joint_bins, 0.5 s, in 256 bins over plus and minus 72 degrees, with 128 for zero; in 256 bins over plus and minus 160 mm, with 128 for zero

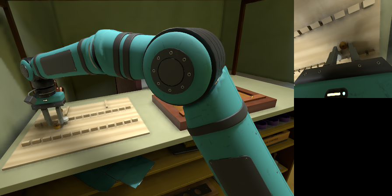R joints -56 25 73 0 82 46, 540 699 41, 0 0 -100, -17 99 0, 34. Base. Camera -43 322 346, 93 -2 -37, -4 -100 -7

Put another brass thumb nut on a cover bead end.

128 128 130 128 126 128 80 128 128 128
